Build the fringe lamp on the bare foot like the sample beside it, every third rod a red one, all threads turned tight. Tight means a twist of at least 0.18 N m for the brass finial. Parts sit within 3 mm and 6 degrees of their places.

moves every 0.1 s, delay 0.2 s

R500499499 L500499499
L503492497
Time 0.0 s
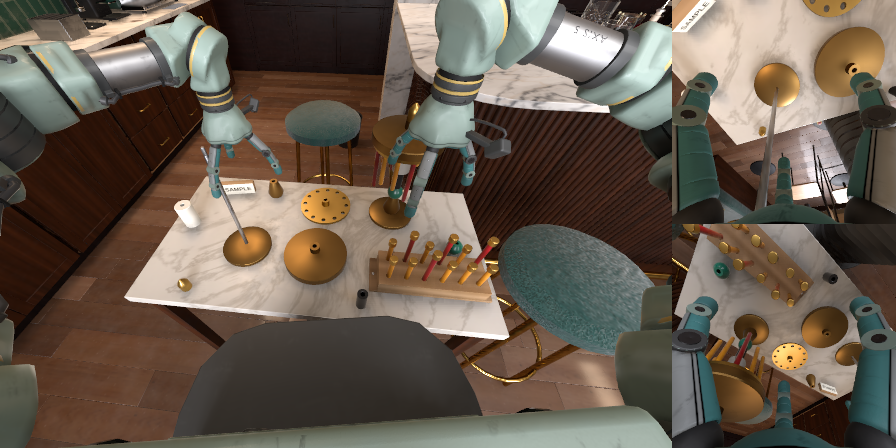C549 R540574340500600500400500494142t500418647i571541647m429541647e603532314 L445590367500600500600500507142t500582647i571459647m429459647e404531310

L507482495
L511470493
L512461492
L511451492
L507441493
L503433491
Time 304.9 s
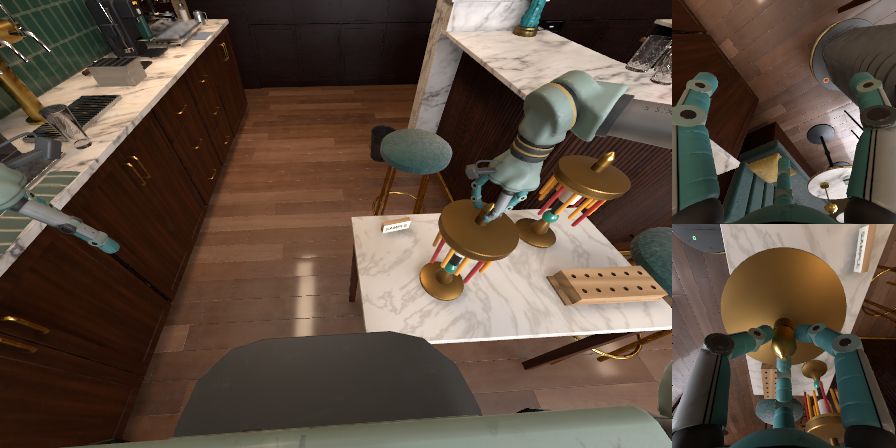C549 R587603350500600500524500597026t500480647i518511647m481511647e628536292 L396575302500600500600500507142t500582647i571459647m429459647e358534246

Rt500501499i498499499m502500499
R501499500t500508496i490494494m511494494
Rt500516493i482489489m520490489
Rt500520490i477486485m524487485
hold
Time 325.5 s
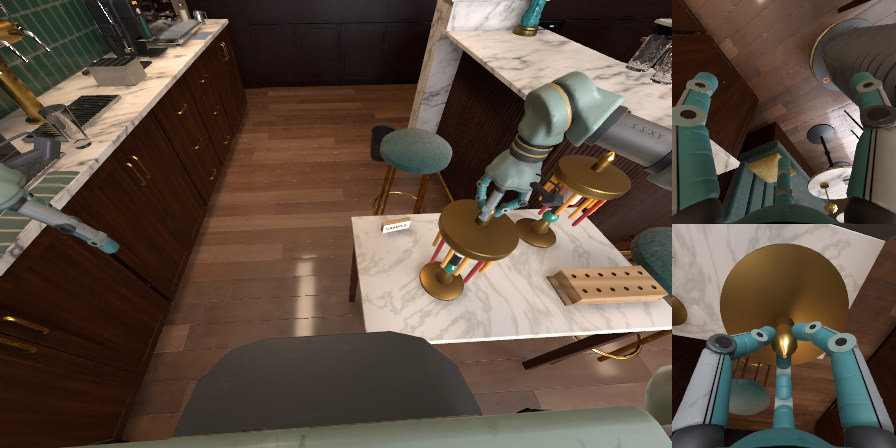C549 R587604350500600500403500524022t500481646i519507647m486508646e628551293 L396574302500600500600500507142t500582647i571459647m429459647e357534246

Rt500496500i503502500m497503500
Rt500492500i505505500m492504500
Rt500494500
Rt500497500i502504499
hold
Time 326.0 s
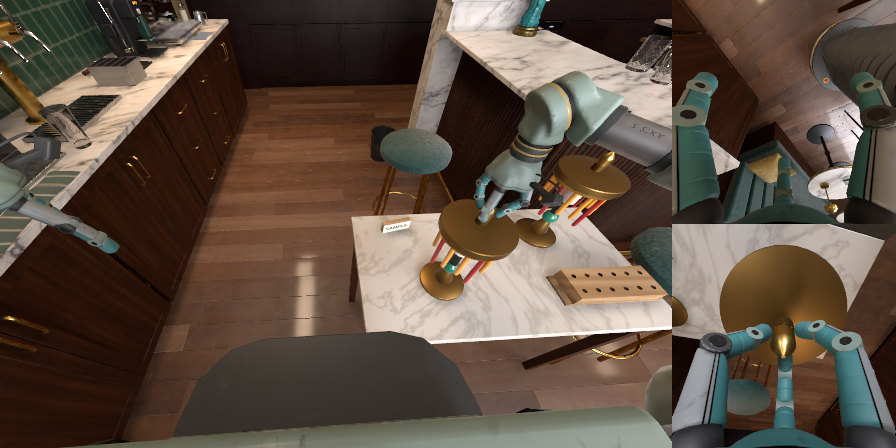C549 R587604350500600500403500525035t500473647i523511647m479513646e628551293 L396574302500600500600500507142t500582647i571459647m429459647e358534246

Rt500498500i502503500m497501501
Rm497501500
Rt500498500
hold
R500496499t500496500i503502500m497502500
R500487498t500488500i510506500m490506500
R500474498t500481500i517510500m483510500
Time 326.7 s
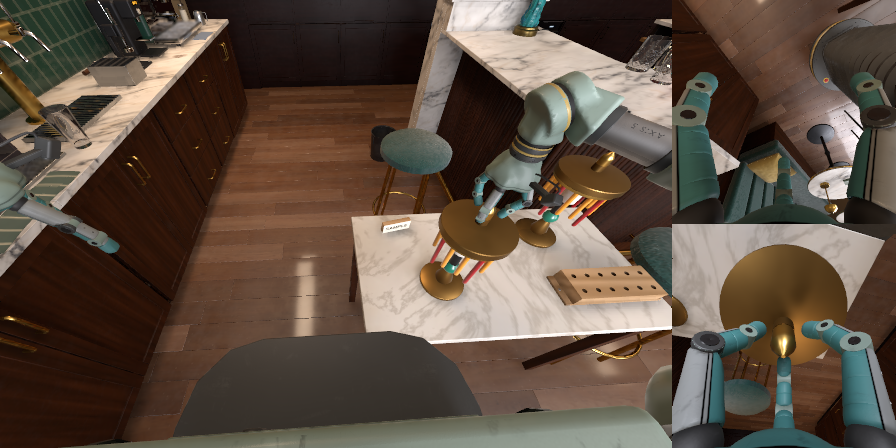C549 R587604350500600500403500525045t500469647i526515647m473515646e628551293 L396574302500600500600500507142t500582647i571459647m429459647e358534246

R499459496t500477500i521512500m479512500
R496449491
R487455477
R477468461
R470482449
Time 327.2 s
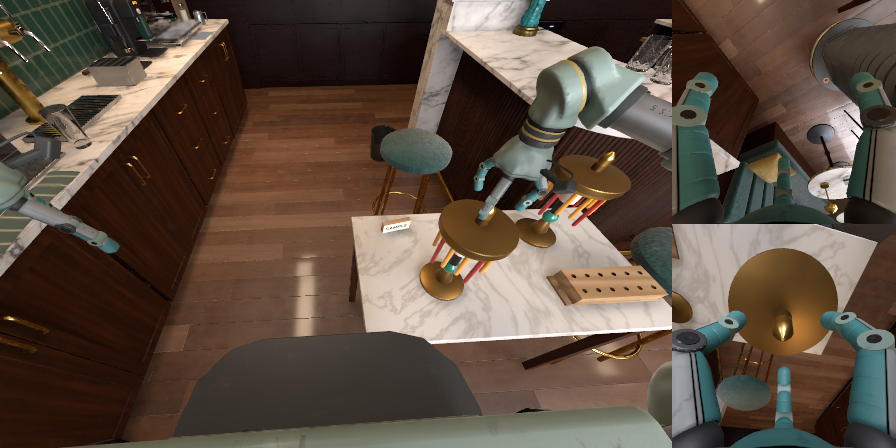C549 R587592349500600500403500525097t500443647i548528647m451528647e628544293 L396574302500600500600500507142t500582647i571459647m429459647e358534246

R467490443
R466494442
R467497444
R472498451
R478499461
